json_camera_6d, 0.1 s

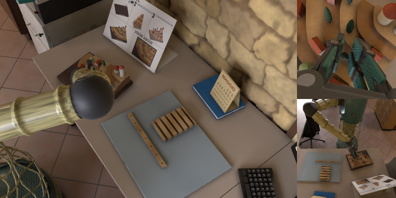R -244 -89 1467, 13 -1 99, 95 30 -12, 19. Base. Camera 1217, 0 -59 -81
{"arm": {"position": [-0.244, -0.089, 1.467], "rotation": [0.297, -0.954, -0.051, 0.946, 0.301, -0.119], "gripper": 0.019}, "base": [0.000, 0.000, 0.000]}

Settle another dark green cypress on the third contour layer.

{"arm": {"position": [-0.243, -0.089, 1.467], "rotation": [0.297, -0.953, -0.051, 0.946, 0.302, -0.120], "gripper": 0.000}, "base": [0.000, 0.000, 0.000]}
